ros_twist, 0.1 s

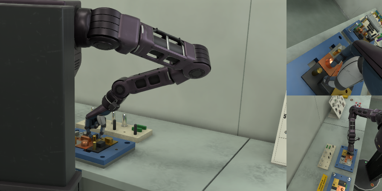R 284 -83 901, -1 -1 -100, 15 99 -2, 12, tips 13 22 104, 13 57 105, 6 37 57, -8 34 51, -19 34 46. Base. Camera -949 -392 1371, 96 11 -25, 13 -99 3

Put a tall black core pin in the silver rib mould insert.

twist: {linear: {x: 0.229, y: 0.022, z: 0.036}, angular: {x: -0.30, y: 0.02, z: -0.25}}
gripper: {position: 0.013}
thumb: {thumb_x: 0.000, thumb_y: 0.000, thumb_z: 0.000}
index: {index_x: 0.000, index_y: 0.000, index_z: 0.000}
middle: {middle_x: -0.005, middle_y: 0.000, middle_z: 0.011}
ring: {ring_x: 0.001, ring_y: 0.001, ring_z: 0.015}
little: {little_x: 0.000, little_y: 0.000, little_z: 0.000}
cmd_vel: {linear: {x: 0.000, y: 0.000}, angular: {z: 0.00}}
